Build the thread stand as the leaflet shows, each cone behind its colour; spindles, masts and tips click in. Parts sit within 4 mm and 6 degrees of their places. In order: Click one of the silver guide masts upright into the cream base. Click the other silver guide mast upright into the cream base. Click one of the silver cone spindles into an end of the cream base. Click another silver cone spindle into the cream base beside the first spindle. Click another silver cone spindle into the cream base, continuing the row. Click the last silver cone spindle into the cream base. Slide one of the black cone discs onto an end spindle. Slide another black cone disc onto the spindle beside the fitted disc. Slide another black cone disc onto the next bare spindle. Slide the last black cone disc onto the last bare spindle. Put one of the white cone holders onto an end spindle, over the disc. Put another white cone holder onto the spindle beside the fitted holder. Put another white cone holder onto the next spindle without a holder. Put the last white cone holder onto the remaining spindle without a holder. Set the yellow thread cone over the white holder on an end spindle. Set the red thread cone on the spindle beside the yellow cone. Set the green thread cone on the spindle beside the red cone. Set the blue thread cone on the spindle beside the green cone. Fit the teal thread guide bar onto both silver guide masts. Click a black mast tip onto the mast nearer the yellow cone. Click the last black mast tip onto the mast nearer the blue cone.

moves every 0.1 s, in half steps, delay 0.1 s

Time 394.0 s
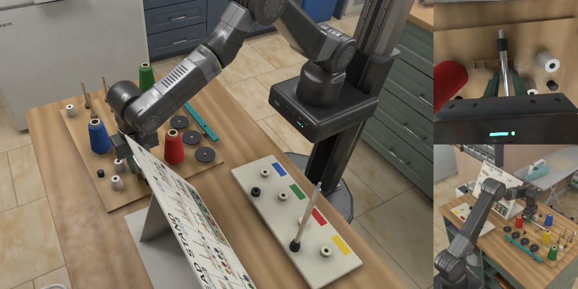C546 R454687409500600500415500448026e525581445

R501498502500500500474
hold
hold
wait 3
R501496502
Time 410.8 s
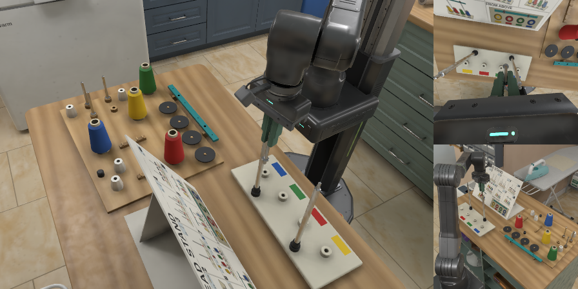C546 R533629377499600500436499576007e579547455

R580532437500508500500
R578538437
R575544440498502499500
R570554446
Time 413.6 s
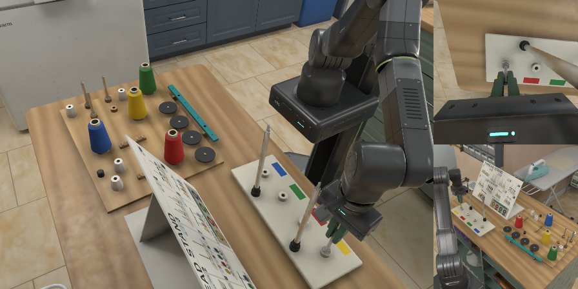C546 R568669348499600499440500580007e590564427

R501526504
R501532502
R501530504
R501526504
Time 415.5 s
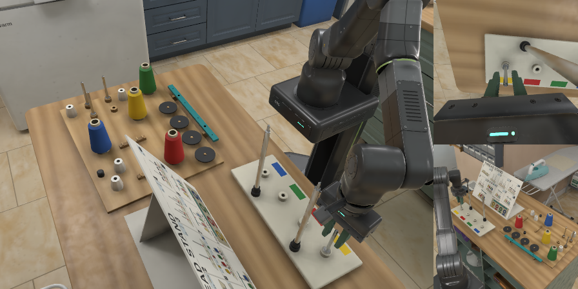C546 R568670348498600499440500580024e590564426

R509472510
R526456526
R542446547
R533440568
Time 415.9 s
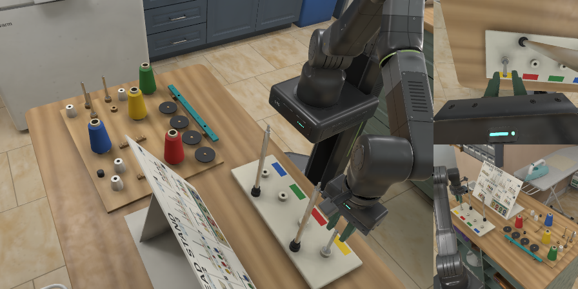C546 R571665351499600499440500580024e591561430

R507438581
R476446585501502498500
R453456585
R435466580
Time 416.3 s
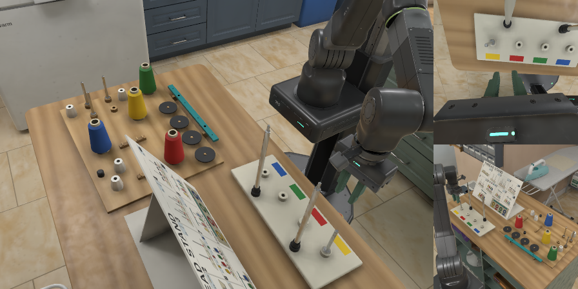C546 R573652367499600499441500580024e593549447

R425472576500502500500
R420478571
R417482568
R414484565502502501500
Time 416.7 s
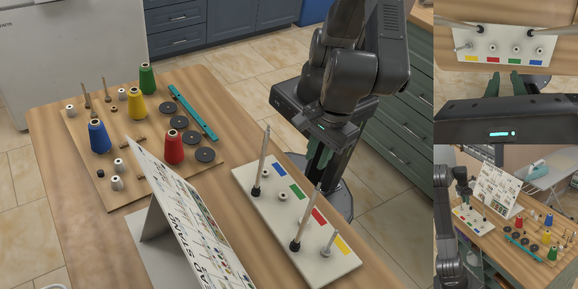C546 R557646384500600499442501581024e587543461

R412488563
R409490560
R408492558500502500500
R408494558
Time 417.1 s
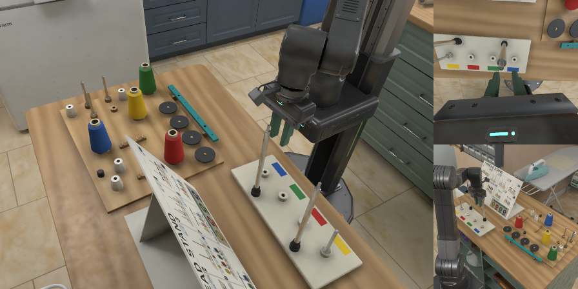C546 R538643397499600499442500582024e582541467

R407494556501502502500
R407496554
R407498554501502502500
R405500553
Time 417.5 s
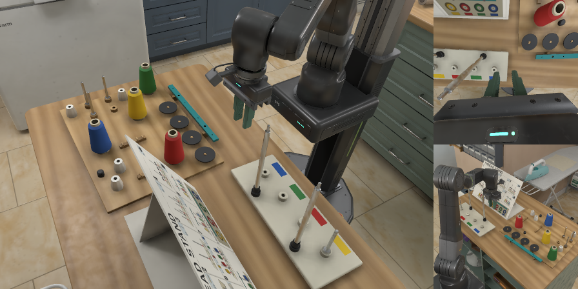C546 R517642410499600499443500582024e575542470

R405500553502502499500
R404500551
R406502550501502502500
R406502550
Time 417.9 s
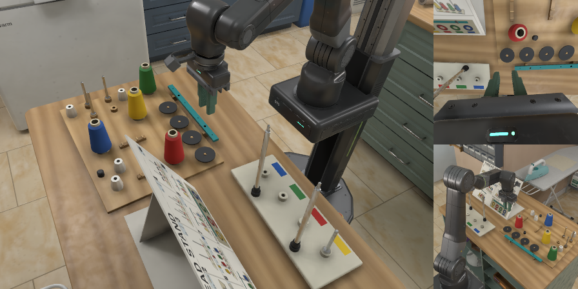C546 R496642421500600500444500583024e565544469

R405502548500502500500
R403506547500502500500
R403506549
R405506548501502502500
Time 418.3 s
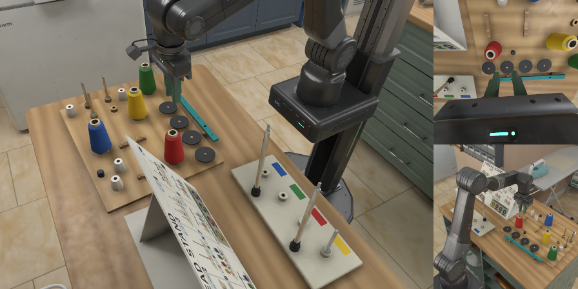C546 R474643432500600499446501584024e552549469

R407508546
R404510545
R404510545500502500500
R404512545
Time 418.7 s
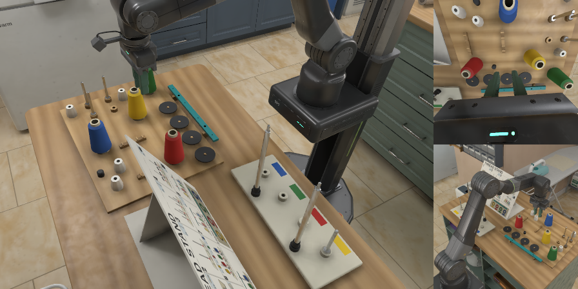C546 R453645442500600499446500584024e537557469

R404514545501502502500
R406516544501502502500
R406520542
R407526540
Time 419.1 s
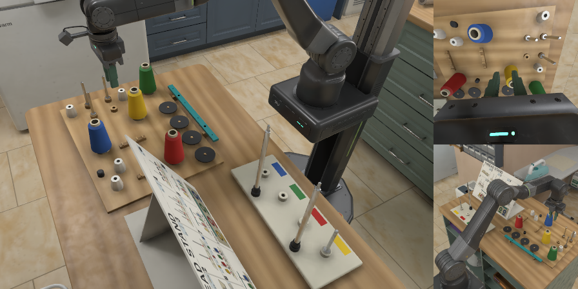C546 R431648452500600499448500585024e521570470

R415530538501502502500
R441530526
R469526515
R489512505
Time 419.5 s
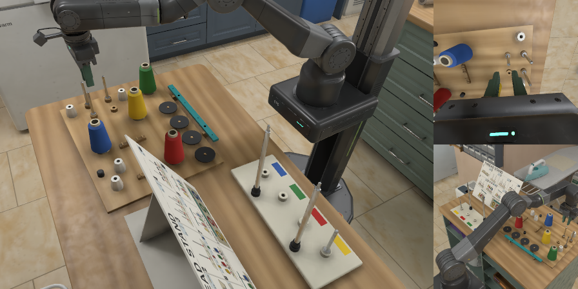C546 R413655460500600500448500586024e505589472

hold
hold
hold
hold
hold
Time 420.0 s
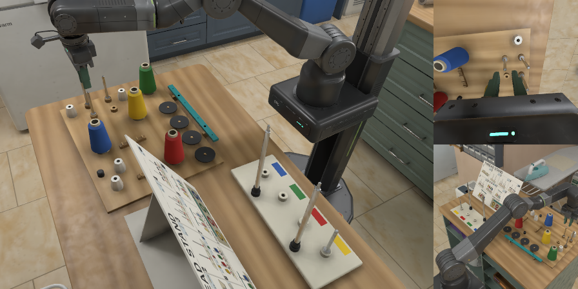C546 R411657461499600500448500586024e504591472

R504498499
R503498497
R503498497
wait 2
R504512501499500498500
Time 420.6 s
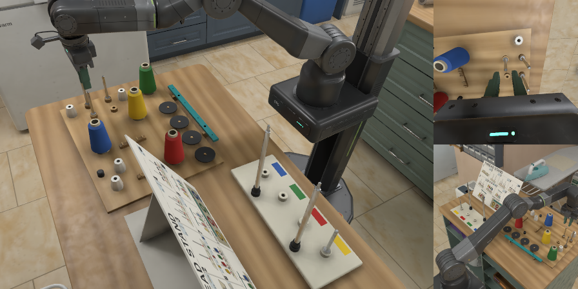C546 R411657461499600500448500586024e504591472

R502526499
R502544499
R502552499
R504546499
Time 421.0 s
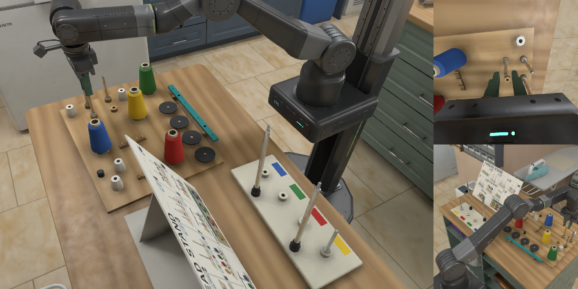C546 R412665461500600499448501586024e503593472

R502532499
R502516499
hold
hold
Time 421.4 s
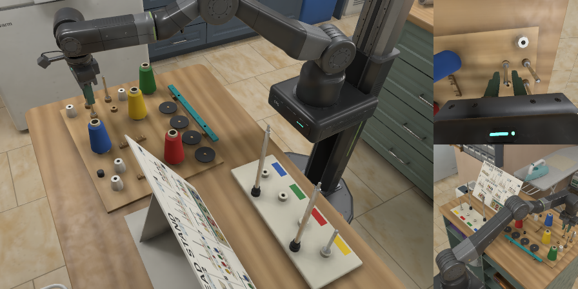C546 R411671460500600499448501586024e502595471

hold
R504498501500500500476
hold
hold
R502498499
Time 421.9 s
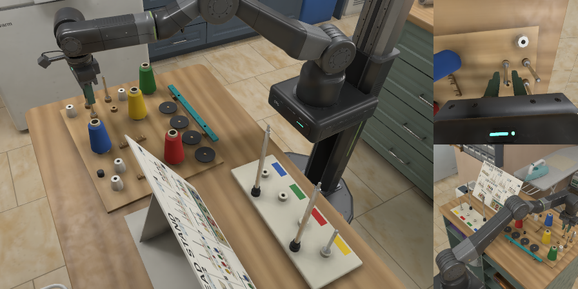C546 R412671461500600499448501586023e502595472

hold
hold
R502490499
R502474499
R510454497
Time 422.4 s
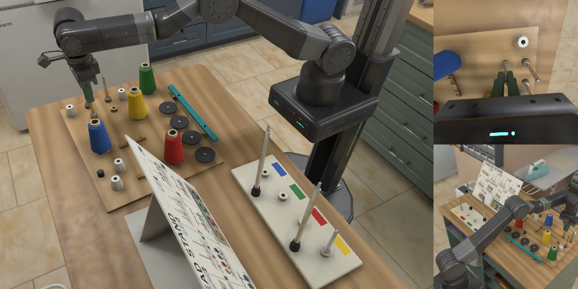C546 R412670461500600499448501586007e502595471

R521436492
R541426483500502500500
R567428473
R586440464
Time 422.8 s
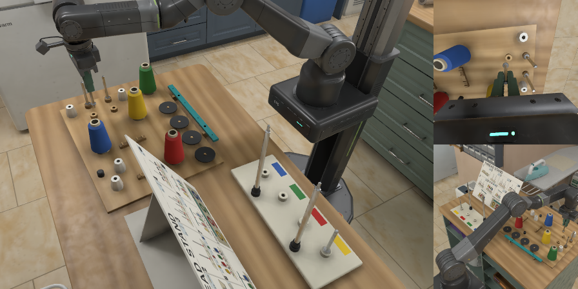C546 R416658459500600499449501586007e507587471

R595452460
R598464457
R600470456500502500500
R602474456
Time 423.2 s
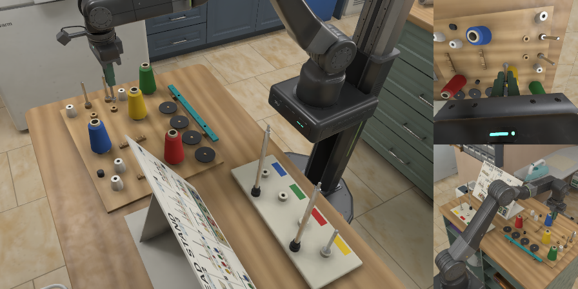C546 R435647450500600499449500586007e524567470

R602478456
R602482456
R602486456499502498500
R601488454
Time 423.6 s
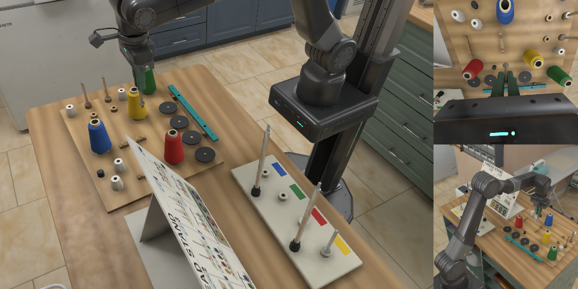C546 R458643440500600500450500587007e541555469

R601490454
R601492454500502500500
R601494452
R601496452
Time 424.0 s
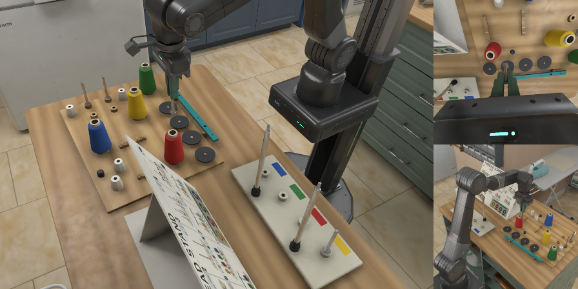C546 R480641429500600500451500587007e556547469

R599498452
R599500452
R600502450499502498500
R600502448
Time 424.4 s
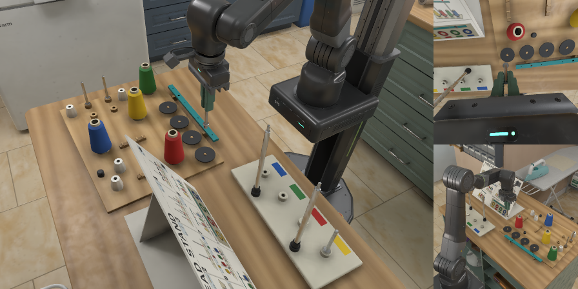C546 R502641418500600500452500587007e568543470

R598506449
R598508449498502501500
R595508447
R595510445
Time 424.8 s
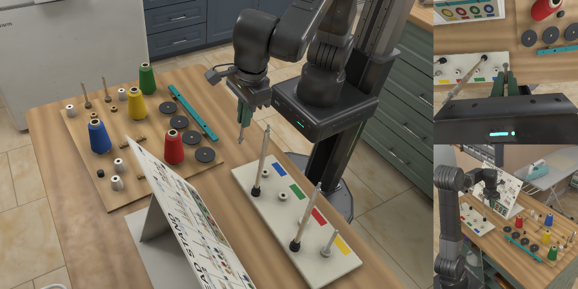C546 R523643406500600500453500588007e577542469

R593514444
R592518442499502498500
R589522439
R584526436
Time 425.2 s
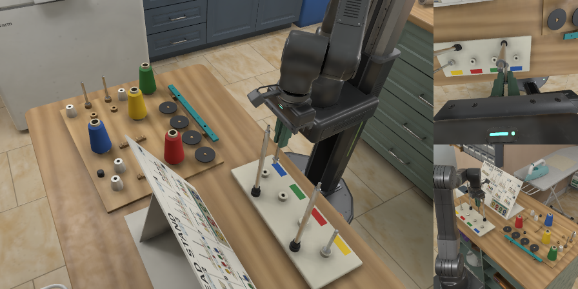C546 R544646393500600500454500589007e583542464

R577532432
R559542426500502500500
R531554423
R506552436
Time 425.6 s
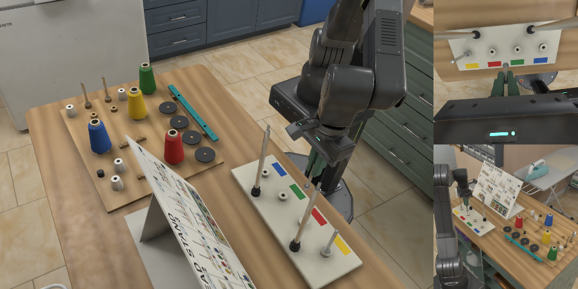C546 R561653378500600500455499589007e588547452

R483538461
R479520483
R488508495
R498500501498500501500
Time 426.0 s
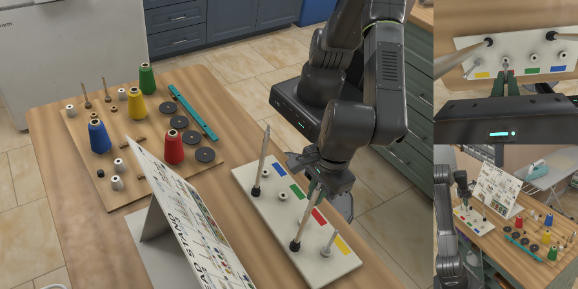C546 R559662367500600500455500589007e586554441

hold
hold
hold
hold
R497498505
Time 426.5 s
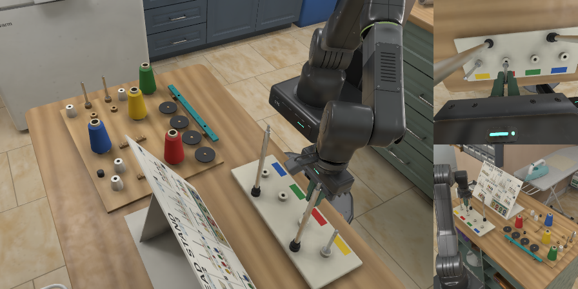C546 R559663367500600500455500589007e586554441

hold
hold
hold
R501508504
R501518504499500498500
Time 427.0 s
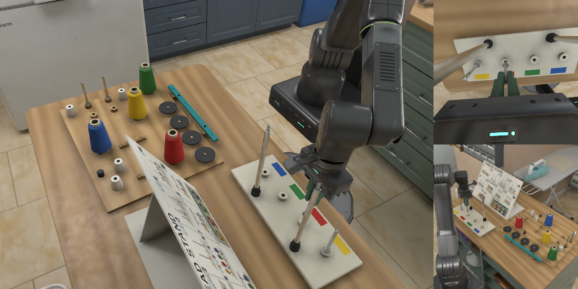C546 R559663367500600500455500589007e586554441

R501520502
R501516502
R501516502
R501516502
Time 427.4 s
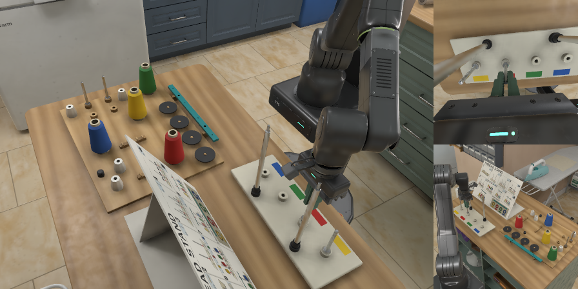C546 R559667367501600500455501589007e585555439

R501518502
R501518504
R501526502
R501532502502500499500
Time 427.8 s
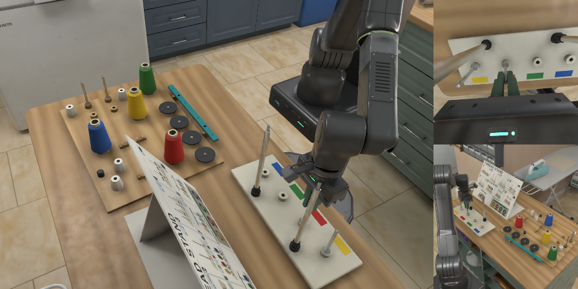C546 R559669367500600499455501589007e585556438

R501530504
hold
hold
R501510504
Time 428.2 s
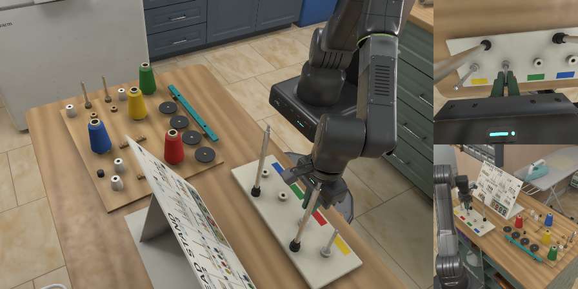C546 R559671367500600499455501589007e585556437

R501502504
R501496504
R501494504
hold
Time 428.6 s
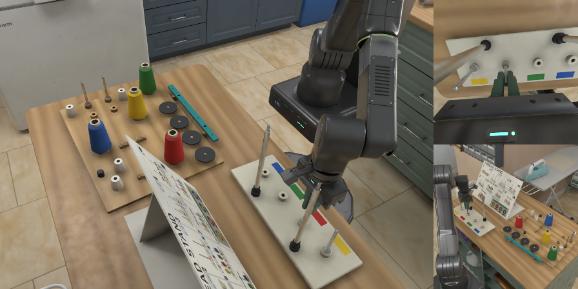C546 R559671367500600500455500589007e585556437

hold
R501496504499500498517
R501498504
R501498504502500499500
hold
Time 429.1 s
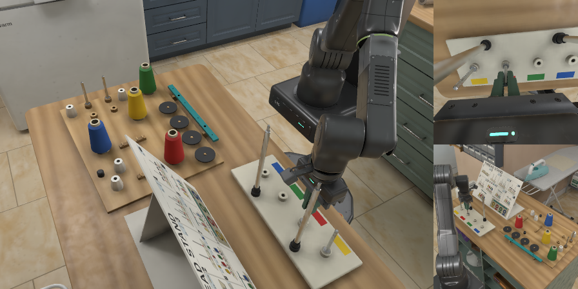C546 R559671367500600500455500589007e585556437

R501496504
R501494502
R505486503
R511476511
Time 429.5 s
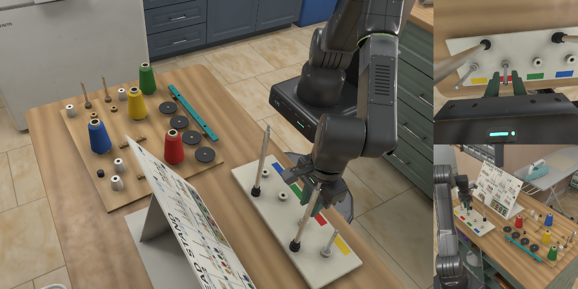C546 R559670368500600500455500589024e585556437

R532468535
R547466560
R531466585
R498468598500498500500
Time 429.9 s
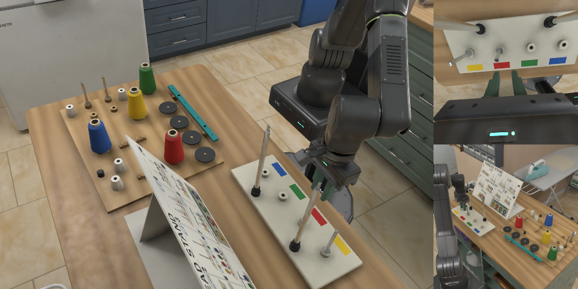C546 R566663377500600500455500589024e589551445

R462472597
R442476590
R429482583
R420484580500498500500
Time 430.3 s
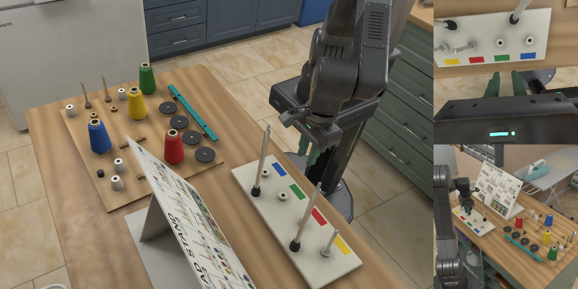C546 R557658397501600500454501589024e588543462

R415486575
R412488572
R409490568502498501500
R408492566
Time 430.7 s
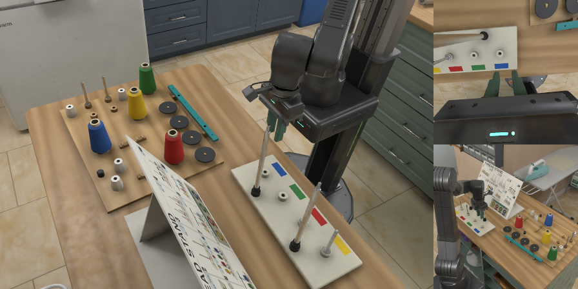C546 R539655413501600499453501588024e583540472

R406492565
R405492563
R405494561500498500500
R402496560
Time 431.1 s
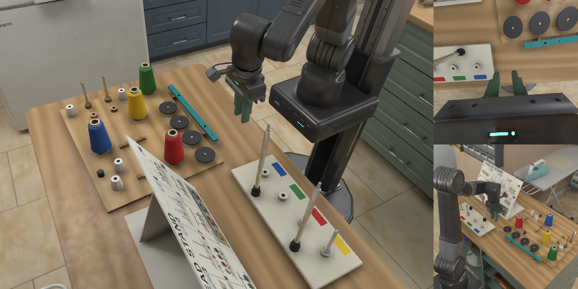C546 R519653427501600499452501588024e577540476

R400496558
R402496558502498501500
R401496556
R401498556
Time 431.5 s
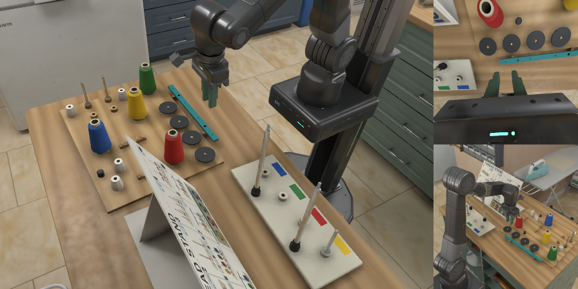C546 R498652440501600500451501587024e567542476

R401498556
R403498553501498502500
R403498553
R403500553
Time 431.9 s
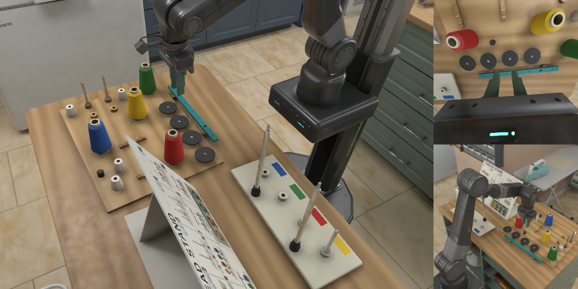C546 R476652452501600500450501587024e554546476

R402500551
R404500551
R404500551501498502500
R403502549
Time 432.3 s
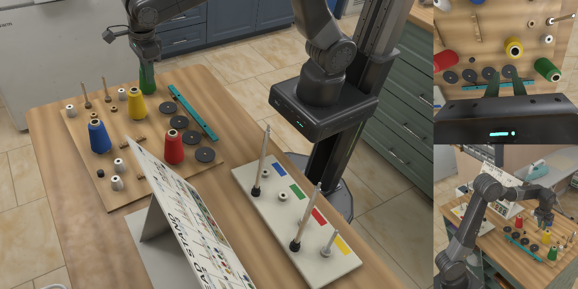C546 R454652464501600500450501587024e538554478

R401504548
R401506548
R405508547
R411510545500498500500
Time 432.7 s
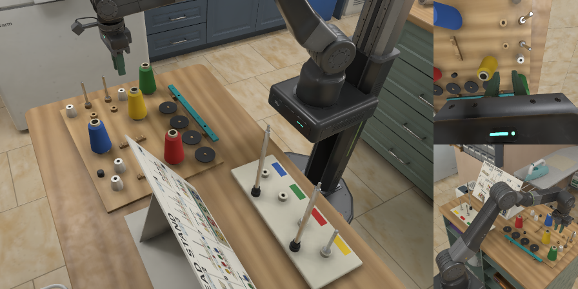C546 R431654475501600500449500586024e522566480

R432514533
R460516519
R484506509
hold
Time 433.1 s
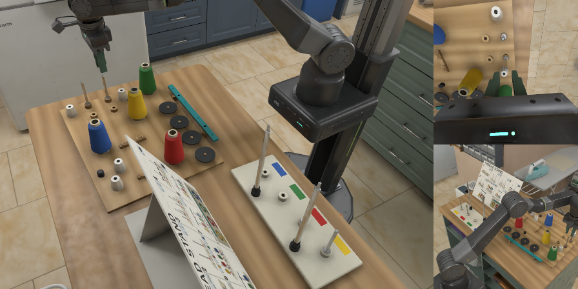C546 R418657481501600500448501586024e509579483

hold
R503500497
hold
hold
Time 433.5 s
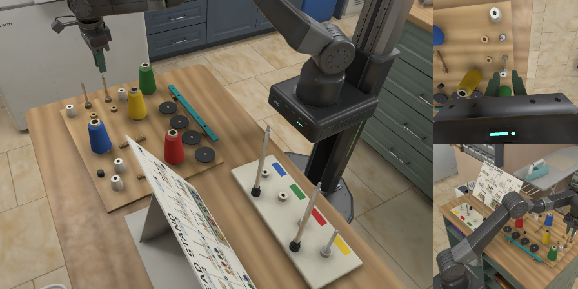C546 R418657481501600500449501586024e509580483

hold
R505498496
hold
hold
hold
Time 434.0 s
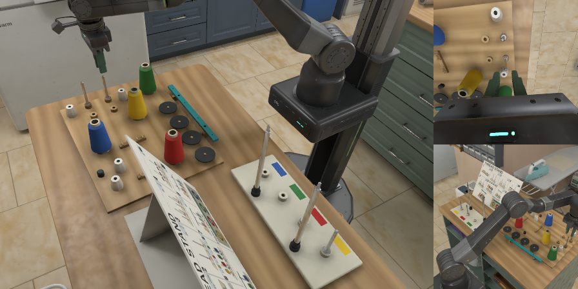C546 R418657481501600500449501586024e509580482

R502510499499500502500
R501526498
R502542499
R502554499
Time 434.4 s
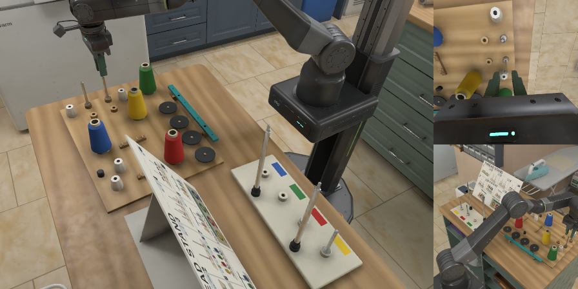C546 R418661481500600499449501586024e509580483

R502546499
R504530499
R504514499
hold
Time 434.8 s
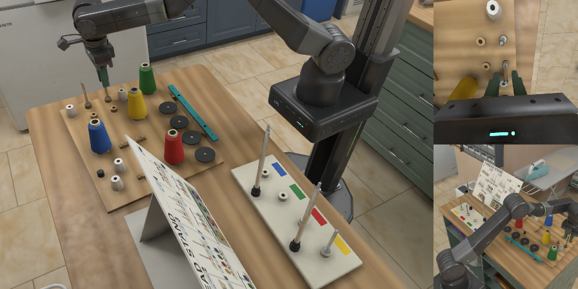C546 R418670481500600499449501586024e507583482

hold
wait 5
R502498501501500502476
hold
R504496499500500500500
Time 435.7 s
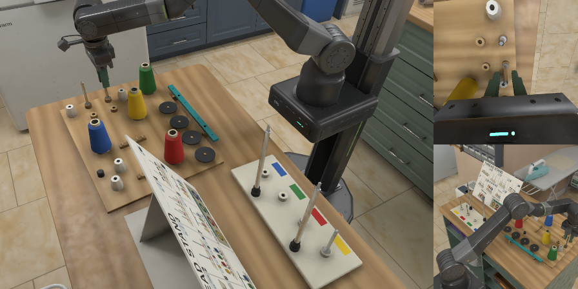C546 R418671481499600499449500586024e507583482

hold
hold
hold
R502492499
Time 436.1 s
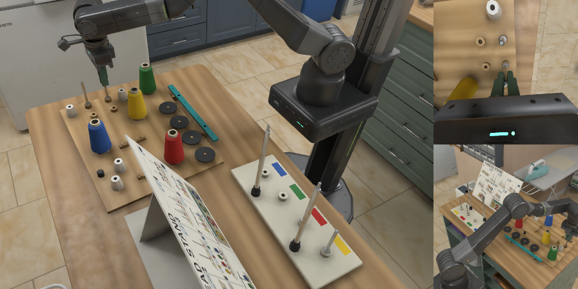C546 R418670481499600499449500586007e507583482

R502476499
R506452498
R511430495
R527416486
